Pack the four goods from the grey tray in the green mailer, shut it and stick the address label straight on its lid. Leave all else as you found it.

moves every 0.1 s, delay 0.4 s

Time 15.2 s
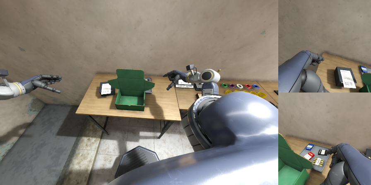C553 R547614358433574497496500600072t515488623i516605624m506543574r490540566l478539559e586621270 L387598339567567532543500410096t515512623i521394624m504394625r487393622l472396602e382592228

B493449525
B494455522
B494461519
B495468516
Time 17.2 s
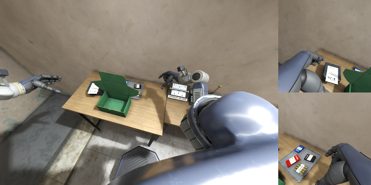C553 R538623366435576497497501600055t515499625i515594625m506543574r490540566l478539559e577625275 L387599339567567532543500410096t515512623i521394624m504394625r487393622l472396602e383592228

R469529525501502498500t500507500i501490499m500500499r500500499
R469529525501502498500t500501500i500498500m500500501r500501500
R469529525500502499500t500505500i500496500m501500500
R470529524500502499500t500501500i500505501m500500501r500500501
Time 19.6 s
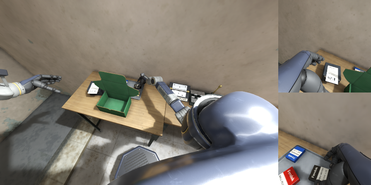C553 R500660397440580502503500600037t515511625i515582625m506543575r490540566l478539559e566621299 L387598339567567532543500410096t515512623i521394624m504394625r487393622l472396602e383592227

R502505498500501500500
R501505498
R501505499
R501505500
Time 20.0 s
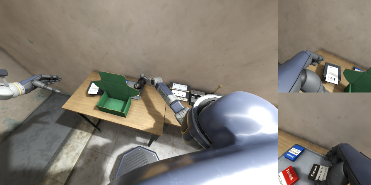C553 R500662396440580503505500600037t515511625i515582625m506543575r490540566l478539559e566622298 L387598339567567532543500410096t515512623i521394624m504394625r487393622l472396602e383592227

R501505500
R501504499
R500503499
R500503499
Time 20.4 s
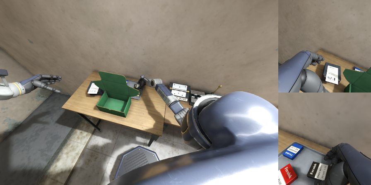C553 R501665396440580503505500600037t515511625i515582625m506543575r490540566l478539559e565623298 L387598339567567532543500410096t515512623i521394624m504394625r487393622l472396602e383592227

R501503499
R501503499
R501503499
hold
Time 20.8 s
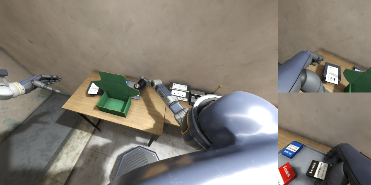C553 R501667396440580503505500600037t515511625i515582625m506543575r490540566l478539559e565623298 L387598339567567532543500410096t515512623i521394624m504394625r487393622l472396602e383592227

hold
R500501499t498500500
hold
hold
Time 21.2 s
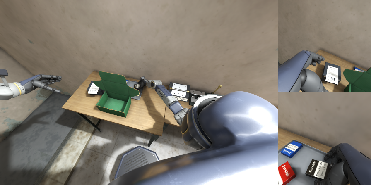C553 R501668396440580503505500600037t516511625i515582625m506543575r490540566l478539559e565623298 L387598339567567532543500410096t515512623i521394624m504394625r487393622l472396602e383592228

R500501499t499505500i500495500
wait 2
Rt499504500i500495500
Rt499504500i500495500
Ri500495500
Rt498504500i499495500
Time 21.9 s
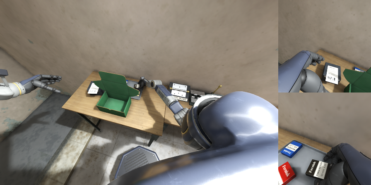C553 R501668396440580503505500600033t516513625i515579626m506543575r490540566l478539559e565623298 L387598339567567532543500410096t515512623i521394624m504394625r487393622l472396602e383592228

Rt498505500i499495500
Rt498505500i499494500
Rt499503499i500496499
Rt500508498i501491498m500500498r500500498l501500499
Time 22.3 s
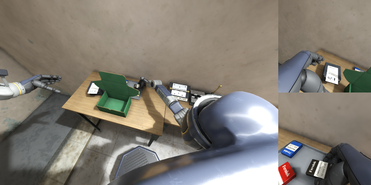C553 R501668396440580503505500600028t517516625i516574626m506543575r490540566l478539559e565623298 L387598339567567532543500410096t515512623i521394624m504394625r487393622l472396602e383592228

Rt500514497i502486496m500500497r500500497l501501497
R501496498t500516498i502486497
R501485498t500516498i502486497m500500497r500500497
R501476500t501511498i501490498m500500497r500500497l501500498
R501474500t501506499i500494499m500500497l501500498e505496504
R500480499t501508499i500492499m500500497r500500497l500500498e505496504
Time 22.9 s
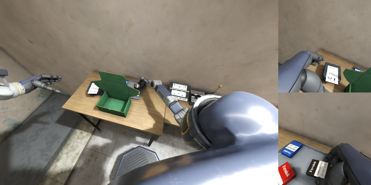C553 R501668396440580503505500600025t516517624i515571625m506543572r490540564l479540557e565623297 L387598339567567532543500410096t515512623i521394624m504394625r487393622l472396602e383592227

Rt501510499i501491499m500500497l500500498
R500497499t501512499i501489498m500500497r500501497l500500498
R501499499t501513498i501487497m500500497l500501498
Rt502514498i502486497m500500497r500501498l500501498
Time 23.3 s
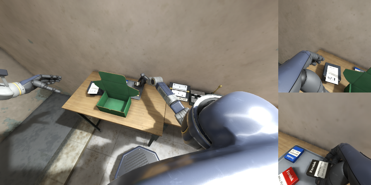C553 R501658396440580503506500600026t515517624i515572625m506544568r490540561l479540555e567622298 L387598339567567532543500410096t515512623i521394624m504394625r487393622l472396602e383592227

R503495494t502515497i502485496m500501498r500501498
R507487482498500499500m500501498l500501499
R511479471496499498500t501515497r500501499l500501499
R514473463495498497500i502486497m500501499r499501499
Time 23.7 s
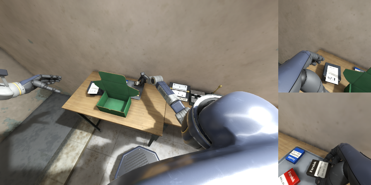C553 R501658396440580503505500600025t516518625i515572625m506544565r490541558l478541552e567622298 L387598339567567532543500410096t515512623i521394624m504394625r487393622l472396602e383592227

R516471458494498496500e507505480
R517470457494498496500e506504481
R517470457494498496500e504504483
R517471456494499496500e503504484
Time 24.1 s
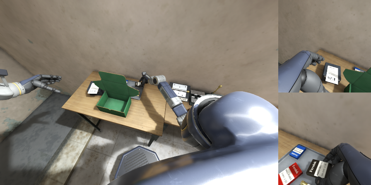C553 R505650385442581499505505600025t516518624i515571625m506545563r490542556l478542551e568625290 L387598339567567531543500410096t515512623i521394624m504394625r487393622l472396602e383592227

R516471455495499496500e502503486
R513471454495499496500e501502489
R508472453495499496500e501501493
R501474452496500496500e500501497
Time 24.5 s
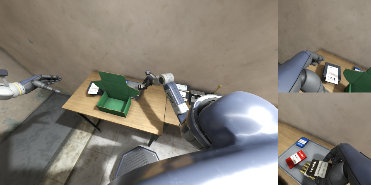C553 R512637367447584492504512599025t516518624i515571625m506545563r489542556l478542551e569627281 L387598339567567531543500410096t515512623i521394624m504394625r487393622l472396602e383592228

R489478454496501495500e498501503
R475484458497502495500e497499511
R462492466499503496500e494498517
R454501477501503498500e491498522
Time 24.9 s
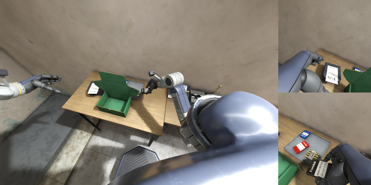C553 R516625347452587487505517598025t516518624i515572625m506545563r489542556l478542551e569629277 L387598339567567531543500410096t515512623i521394624m504394625r487393622l472396602e383592228

R450509488502503499500e488498523
R450516496503503500500e485499521
R453522502504504500500e484499516
R456527506505504500500e484499512
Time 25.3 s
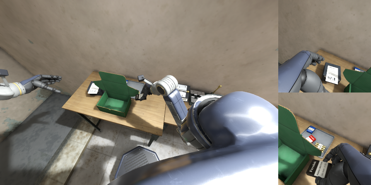C553 R501622333456589488511518598025t516518624i515572625m506545563r489542556l478542551e565628283 L387599339567567532543500410096t515512623i521394624m504394625r487393622l472396602e383592228

R458530509505503501500e485499510
R461533511505503501500e485499509
R464536513504504501500e485498510
R466538513504504501500e484497511
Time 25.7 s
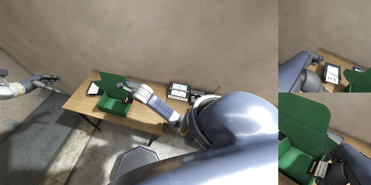C553 R480631333457590496516512598025t516518624i515572625m506545563r489542556l478542551e559628290 L387598339567567532543500410096t515512623i521394624m504394625r487393622l472396602e383592228

R467538513505504501500e483497512
R469538512504504501500e481496513
R474534511503503501500e481495512
R482528508503502501500e486496508
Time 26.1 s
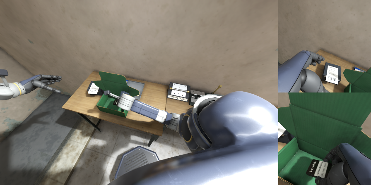C553 R463647339457590504521506598025t516518624i515572625m506545563r489542556l478542551e552627295 L387599339567567532543500410096t515512623i521394624m504394625r487393622l472396602e383592228

R491522505
R498518503500501501500
R501512501
R501505500
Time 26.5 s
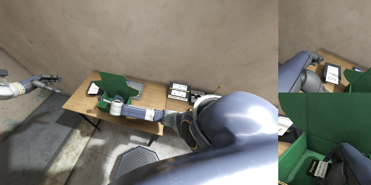C553 R451662343456589511525500597025t516518624i515572625m506545563r489542556l478542551e544625300 L387599339567567532543500410096t515512623i521394624m504394625r487393622l472396602e383592227

hold
hold
R502500500t500512498i501488497r500501500
Rt500504499i500495499
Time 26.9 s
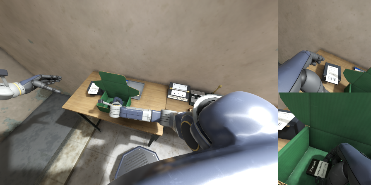C553 R449667344456589511526500597025t516518624i515571625m506545563r489542556l478542551e543625299 L387598339567567532543500410096t515512623i521394624m504394625r487393622l472396602e383592228

Rt500499500i500501500r500499500
Rt500498500i500502500r500499500
Rt500497500i500503500
Rt500496500i500504500
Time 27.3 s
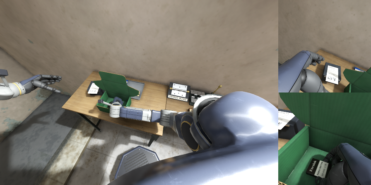C553 R450667344456589511526500597026t516518624i515572625m506545563r490543556l478542551e543625299 L387598339568567532543500410096t515512623i521394624m504394625r487393622l472396602e383592228

Rt500495500i500507500m500499505r500499502l500499501
Rt499498500m500499506r500499506l501498505
Rm500500506l500499504
Rm500500506l501498504
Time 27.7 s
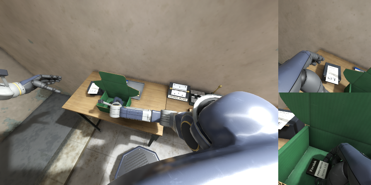C553 R450667344456589511526500597031t516514624i515575625m506545563r490542556l478542551e543625299 L387598339567567532543500410096t515512623i521394624m504394625r487393622l472396602e383592228

R501498499m500500505r500500502l501499504
R505486498m500499505r500500502l501499504
R510472496501498501500r500500502
R517461493501496501500r500500502e516502496
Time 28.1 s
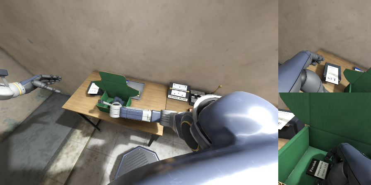C553 R450667344456589511526500597036t515512624i515581625m506545569r490541562l478540555e543625299 L387598339567567532543500410096t515512623i521394624m504394625r487393622l472396602e383592228

R523455491501494501500r500500502e520502494
R527453490501493501500e520503491
R528452489501493501500e518502492
R529453489501493502500e517500494
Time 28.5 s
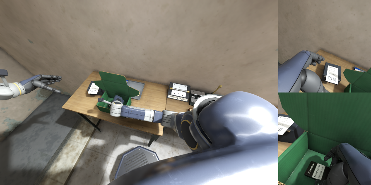C553 R453657343455588511523500597035t515512624i515581625m506544574r490541564l479539559e547626298 L387598339568567532543500410096t515512623i521394624m504394625r487393622l472396602e383592228

R531455489500492502500
R534457491500491501500
R537459492501490502500e521497495
R542465497501488502500e527496490
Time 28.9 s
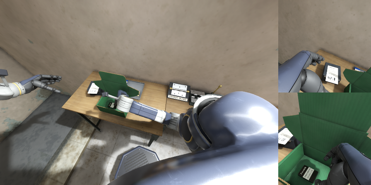C553 R465636338452587508513498599035t515512624i515581625m506544574r490540566l479539559e556627294 L387598339568567532543500410096t515512623i521394624m504394625r487393622l472396602e383592228

R547472503501487502500e531495486
R548481514500485503500e533493485
R547490524499484503500e532490489
R540499535499484502500e528487499
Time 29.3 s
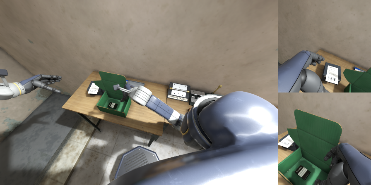C553 R480618335449586501498498600035t515512624i515581625m506544574r490540566l479539559e565626290 L387598339568567532543500410096t515512623i521394624m504394625r487393622l472396602e383592228

R531509542499484502500e523484508
R518520544499485503500e514486515
R506529543499486503500
R493536537499486501500
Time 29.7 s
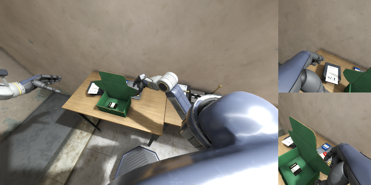C553 R499613345447584488475498597035t515512624i515581625m506544574r490540566l479539559e578622286 L387598339567567532543500410096t515512623i521394624m504394625r487393622l472396602e382592228

R483540531499488501500
R475542526499489501500
R471543523500490500500
R467542521500490500500
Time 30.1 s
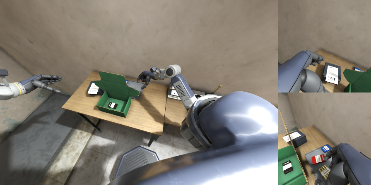C553 R503625363448582474454499589035t515512624i515581625m506544574r490540566l479539559e581617294 L387598339567567532543500410096t515512623i521394624m504394625r487393622l472396602e382592228

R465540520500490500500e471489533
R464537519500491500500e466486534
R464535519500492500500
R469529515500493500500
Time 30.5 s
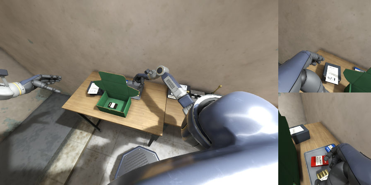C553 R492643375452580465441499581035t515512624i515581625m506544574r490540566l479539559e573614306 L387598339567567532543500410096t515512623i521394624m504394625r487393622l472396602e383592227

R476521509500494500500
R486511503
R495504499500499500500
hold
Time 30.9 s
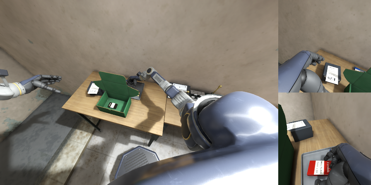C553 R478658384456580459431500573035t515512624i515581625m506544574r490540566l479539559e557608319 L387599339567567532543500410096t515512623i521394624m504394625r487393622l472396602e383592227

hold
hold
hold
R500499498
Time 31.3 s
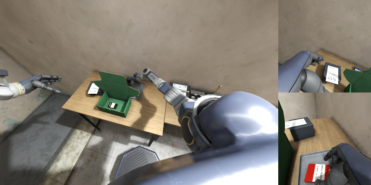C553 R475661385457580457429500570035t515512624i515581625m506544574r490540566l479539559e551606322 L387599339567567532543500410096t515512623i521394624m504394625r487393622l472396602e383592227

hold
hold
R499507498t500497500i500504500
R497514498500501500500t500494500i500506500
R498516498
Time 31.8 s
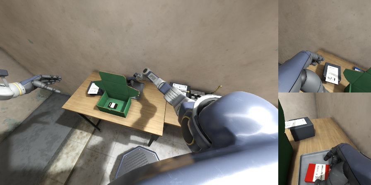C553 R475661385457580457429500570035t515512624i515581625m506544574r490540566l479539559e551606322 L387599339567567532543500410096t515512623i521394624m504394625r487393622l472396602e383592227

R499513498
R501507498t500499500
R501502498
hold
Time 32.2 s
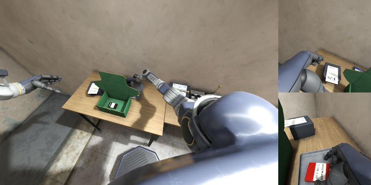C553 R474665384457580457430500571041t515509624i515585625m506544574r490540566l479539559e549607322 L387599339567567532543500410096t515512623i521394624m504394625r487393622l472396602e383592227

hold
Rt500505500i500495500
hold
Ri500495500
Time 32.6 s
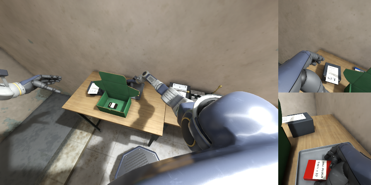C553 R474668384457580457430500571044t515507624i515587625m506544574r490540566l479539559e548607322 L387599339567567532543500410096t515512623i521394624m504394625r487393622l472396602e383592227

Rt499504500i500495500
Rt499504500i500495500
Ri500495500
Rt499499500i500499500
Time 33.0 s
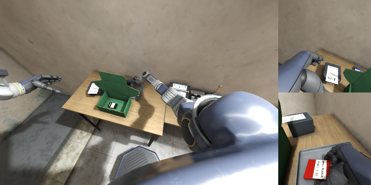C553 R474668384457580457430500571037t516510624i515582625m506544574r490540566l479539559e547607322 L387599339567567532543500410096t515512623i521394624m504394625r487393622l472396602e383592227

Rt500504500i501495500m500500499
Rt500510499i501490499m500500497r500500497l500500498
Rt501515498i502486498l501500497
R501493499t500515498i501487498m500500497r500500497
R501482499t500516498i501485498m500500497r500500497l501501497
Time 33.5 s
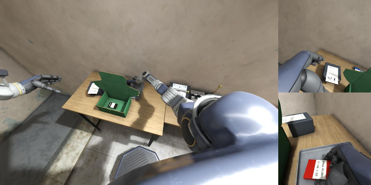C553 R474668384457580457430500571034t516512625i515578625m506544574r490540566l479539559e548607322 L387599339567567532543500410096t515512623i521394624m504394625r487393622l472396602e383592227

R501475499m500500497
R501475498m500500497r500500497l500500498
R501482498i502485497m500500497r500501497l500500498
hold
R500498499t501516498m500500497r500501497l500501498
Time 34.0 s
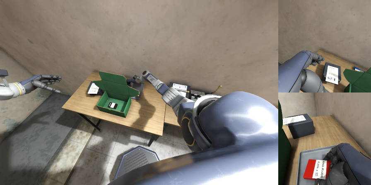C553 R474663384457580458430500571031t515514624i515576625m506544570r490540562l479539556e551607321 L387599339567567532543500410096t515512623i521394624m504394625r487393622l472396602e383592227

hold
Rm500500497r500501498l500501498
hold
hold
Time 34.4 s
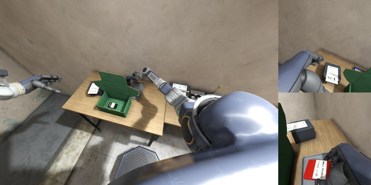C553 R474657384457580458430500571031t515514624i515576625m506544567r490541559l479540553e552607322 L387599339567567532543500410096t515512623i521394624m504394625r487393622l472396602e383592227

R502498499m500501499r499501499l500501499
hold
R501499499
hold
hold
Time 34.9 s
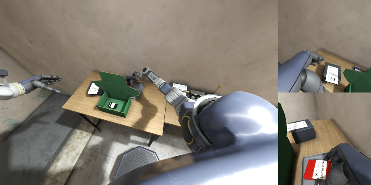C553 R474657384457580457430500571031t515514624i515576625m506544563r490542556l478541551e553607321 L387599339567567532543500410096t515512623i521394624m504394625r487393622l472396602e383592227

R513492493500502500500e518503495
R527485485500505499500
R537480479500507499500
R542476476499507499500
R543475475499507498500
R542475475499508498500e530509468
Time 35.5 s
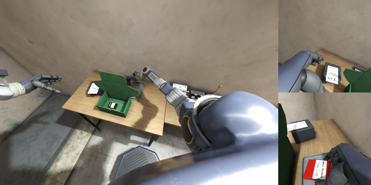C553 R478655382457580459431500573032t515514624i515576625m506545563r489543556l478542551e561609318 L388599339568567531543499410096t515512623i521394624m504394625r487393622l472396602e383592227

R541475473499508498500e526508467
R541475472499507499500e521507466
R539474470499507499500
R536472468499508498500
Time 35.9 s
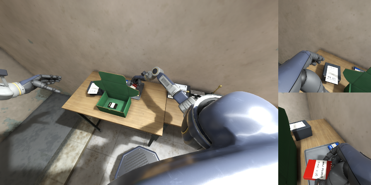C553 R495645373454581464440502580032t515514624i515576625m506545563r489543556l478542551e576615303 L387598339567567532543500410096t515512623i521394624m504394625r487393622l472396602e382592227

R529470464499510498500
R520469461499511498500e504507468
R503470459499512498500
R486473459499512497500
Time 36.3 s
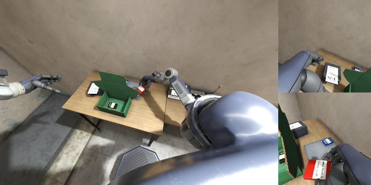C553 R512634361451582470451503587032t515514624i515576625m506545563r489543556l478542551e583619286 L387598339567567531543500410096t515512623i521394624m504394625r487393622l472396602e383592227

R469480465499512497500
R457488473499512498500
R451495480500512498500
R449501486500511499500e480502531
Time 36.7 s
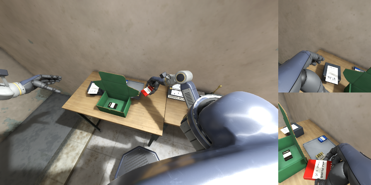C553 R516621345448583479468504595032t515514624i515576625m506545563r489543556l478542551e582623274 L387598339567567531543500410096t515512623i521394624m504394625r487393622l472396602e382592228

R449508492501511500500e477502531
R451515497501511499500e472502527
R453522501501511500500e471503519
R456529504502511501500e473503512
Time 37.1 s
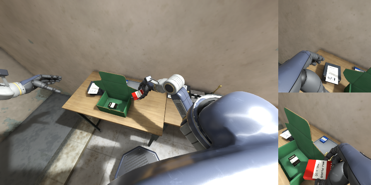C553 R498616335449585488487505599032t515514624i515576625m506545563r489543556l478542551e574625283 L387598339567567532543500410096t515512623i521394624m504394625r487393622l472396602e383592228

R461534507502510501500e477504506
R465538509502509501500t502516498e479503504
R468541511501509501500e481502503
R471543511501508501500e482500504
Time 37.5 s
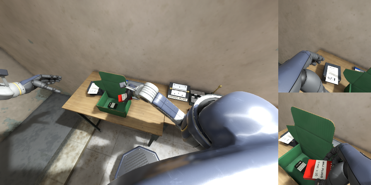C553 R476624334448586498503504600032t515514624i515576625m506545563r489543556l478542551e562626292 L387598339567567532543500410096t515512623i521394624m504394625r487393622l472396602e383592228

R474543512502508502500e483499506
R477541512502507502500e483499508
R483535510501506502500e486498507
R490528507
